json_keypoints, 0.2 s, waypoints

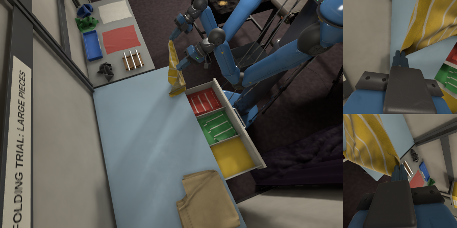R 554 -182 1145, 74 17 -65, 67 -26 69, 3. L 561 49 1159, 76 1 -65, -65 -2 -76, 2. Base. Camera 691 596 1826, -5 -41 -91, -98 20 -4
{"right": {"points": [465.2, -201.3, 1223.9, 546.0, -178.5, 1137.4, 561.4, -184.5, 1153.3]}, "left": {"points": [470.3, 47.7, 1237.5, 553.9, 49.2, 1150.7, 568.4, 49.7, 1167.6]}, "base": [0.0, 0.0, 0.000]}

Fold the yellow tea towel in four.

{"right": {"points": [462.1, -222.2, 1259.2, 548.2, -200.4, 1177.8, 560.9, -203.8, 1192.9]}, "left": {"points": [442.8, 31.4, 1267.8, 530.6, 33.1, 1185.2, 544.5, 34.7, 1203.1]}, "base": [-0.5, 0.8, 0.001]}
